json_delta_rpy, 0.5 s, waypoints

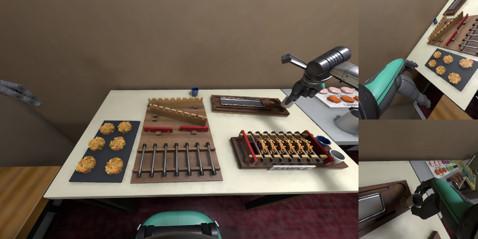R 554 -517 89, 0 0 -100, 56 -83 0, 35, tips 15 21 124, 24 72 125, 6 72 125, -10 41 57, -22 41 52. L 346 395 220, 0 0 -100, -90 43 0, 96, tips 15 12 123, 21 -106 124, 4 -106 125, -13 -107 122, -28 -104 102. Base. Camera 143 -3 424, 67 -2 -74, -3 -100 0

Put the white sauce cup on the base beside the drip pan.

{"right": {"position": {"x": 9.8, "y": 5.9, "z": -17.8}, "rotation": {"roll": -0.2, "pitch": -0.2, "yaw": 0.0}, "grip": 0.21, "thumb": {"thumb_x": 1.3, "thumb_y": 8.6, "thumb_z": -1.6}, "index": {"index_x": -1.4, "index_y": -5.2, "index_z": -0.9}, "middle": {"middle_x": 0.0, "middle_y": -3.8, "middle_z": -0.9}, "ring": {"ring_x": -0.2, "ring_y": 0.0, "ring_z": 0.0}, "little": {"little_x": 0.2, "little_y": 0.6, "little_z": -0.7}}, "left": {"position": {"x": -0.1, "y": -0.2, "z": 0.6}}}
